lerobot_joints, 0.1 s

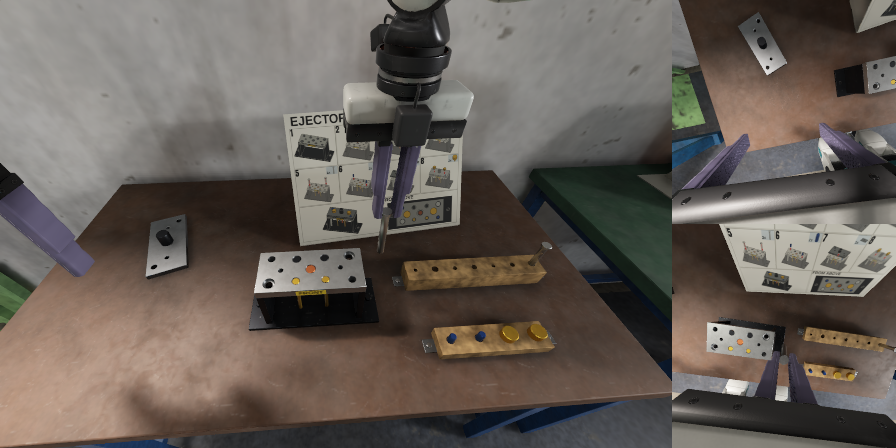R joints 126 20 -111 91 123 -84 58, 450 -77 244, 0 -1 -100, 7 -100 1, 17. L joints 122 78 -96 116 -72 110 -139, 346 373 250, 0 0 -100, 0 -100 0, 128. Torso joints 355. Base. Camera 151 0 507, 71 0 -71, 0 -100 0
{"right_j1.pos": 125.6, "right_j2.pos": 20.4, "right_j3.pos": -111.4, "right_j4.pos": 91.0, "right_j5.pos": 123.0, "right_j6.pos": -83.7, "right_j7.pos": 58.5, "right_grip.pos": 13, "left_j1.pos": 122.0, "left_j2.pos": 78.4, "left_j3.pos": -95.9, "left_j4.pos": 116.2, "left_j5.pos": -72.3, "left_j6.pos": 109.8, "left_j7.pos": -139.3, "left_grip.pos": 100, "t1.pos": 354.9, "forward.pos": 0.0, "left.pos": 0.0, "turn_left.pos": 0.0}

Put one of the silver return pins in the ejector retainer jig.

{"right_j1.pos": 125.2, "right_j2.pos": 13.2, "right_j3.pos": -109.6, "right_j4.pos": 88.4, "right_j5.pos": 124.7, "right_j6.pos": -82.3, "right_j7.pos": 63.0, "right_grip.pos": 0, "left_j1.pos": 121.9, "left_j2.pos": 78.5, "left_j3.pos": -95.9, "left_j4.pos": 116.3, "left_j5.pos": -72.4, "left_j6.pos": 109.6, "left_j7.pos": -139.4, "left_grip.pos": 100, "t1.pos": 356.1, "forward.pos": -0.1, "left.pos": 0.0, "turn_left.pos": 0.0}
